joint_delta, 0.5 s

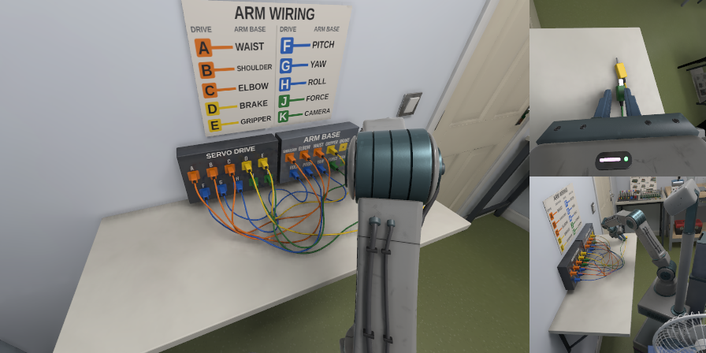R joints -12 26 -31 92 -25 70 64, 525 -217 24, -21 -56 -80, -90 -22 38, 23. Torso joints 356. Base. Head 6 36. Camera 11 159 464, 81 9 -58, 11 -99 0

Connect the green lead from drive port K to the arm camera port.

R499496499511499494503500 B500500500
